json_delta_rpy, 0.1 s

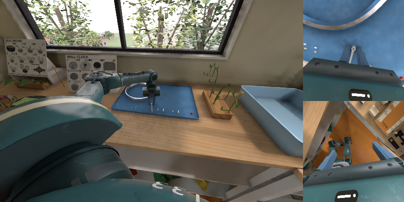R 349 -312 404, 0 0 -100, 0 -100 0, 110. L 501 472 18, 0 -1 -100, 73 -68 1, 22. Base. Head 45 38. Camera 90 61 490, 56 56 -62, 71 -71 0

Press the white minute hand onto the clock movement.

{"left": {"position": {"x": 0.0, "y": 0.0, "z": -1.3}}}
